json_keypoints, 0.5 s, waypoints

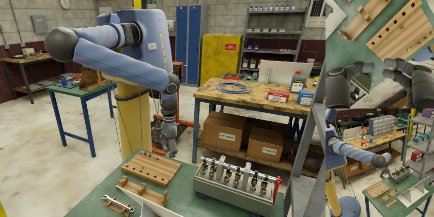R 590 -429 146, 0 -1 -100, -83 56 -1, 19, tips 0 -23 159, 15 18 160, -15 18 160. Camera 1124 -1098 763, -59 70 -41, 77 64 -2
{"arm": {"points": [589.4, -428.4, 265.6, 605.9, -439.9, 145.8, 574.0, -418.2, 145.5], "thumb": [0.0, -23.3, 158.8], "index": [15.2, 17.9, 160.3], "middle": [-15.2, 17.7, 160.4]}}

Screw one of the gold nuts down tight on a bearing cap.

{"arm": {"points": [445.6, -470.8, 181.1, 463.3, -471.9, 61.2, 429.2, -470.0, 61.0], "thumb": [0.0, -19.5, 158.4], "index": [15.2, 17.1, 159.9], "middle": [-15.2, 17.2, 160.0]}}
